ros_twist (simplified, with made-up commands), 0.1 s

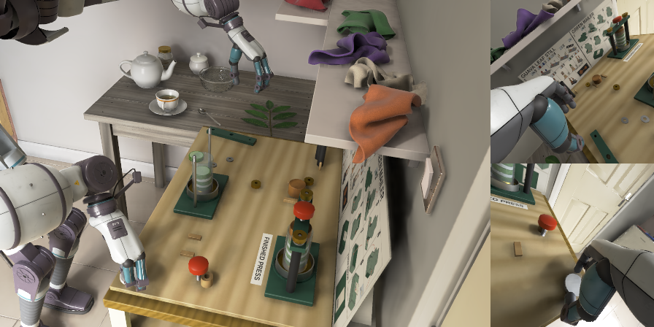R 561 -298 15, 1 -1 -100, 73 -68 1, 30, tips 24 23 135, 24 93 136, 8 54 93. L 667 343 231, 2 0 -100, -95 31 -2, 63, tips 21 -16 153, 34 -100 155, 9 -99 155. Base. Camera 936 -907 841, -16 80 -58, 97 24 6

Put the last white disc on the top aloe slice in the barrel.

right_twist: {linear: {x: 0.000, y: 0.000, z: 0.000}, angular: {x: 0.00, y: 0.00, z: 0.00}}
right_gripper: {position: 0.023}
right_thumb: {thumb_x: 0.000, thumb_y: 0.015, thumb_z: 0.000}
right_index: {index_x: 0.005, index_y: -0.020, index_z: 0.000}
right_middle: {middle_x: 0.000, middle_y: 0.000, middle_z: 0.000}
left_twist: {linear: {x: 0.000, y: 0.000, z: 0.000}, angular: {x: 0.00, y: 0.00, z: 0.00}}
left_gripper: {position: 0.063}
left_thumb: {thumb_x: 0.000, thumb_y: 0.000, thumb_z: 0.000}
left_index: {index_x: 0.000, index_y: 0.000, index_z: 0.000}
left_middle: {middle_x: 0.000, middle_y: 0.000, middle_z: 0.000}
cmd_vel: {linear: {x: 0.000, y: 0.000}, angular: {z: 0.00}}
